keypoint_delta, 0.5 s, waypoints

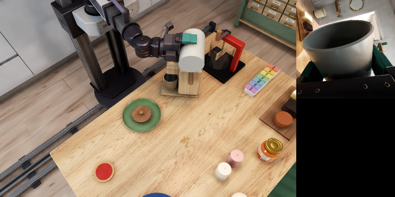R 115 593 602, 99 0 -15, -1 -100 -5, 90. Camera 954, -7 83 55, 100 8 0

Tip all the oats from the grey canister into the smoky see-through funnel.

R502500514495487470505513530
